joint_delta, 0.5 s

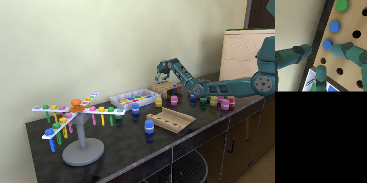R joints -5 64 58 -15 -45 -168, 839 31 133, 63 -6 -78, -77 7 -63, 36, tips 0 -26 152, 23 13 152, -23 13 153. Torso joints 336. Base. Camera -303 754 475, 86 -40 -32, -43 -90 -4

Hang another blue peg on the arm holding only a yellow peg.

R507547328466621546499t500500500i501500500m500500500 B500500500
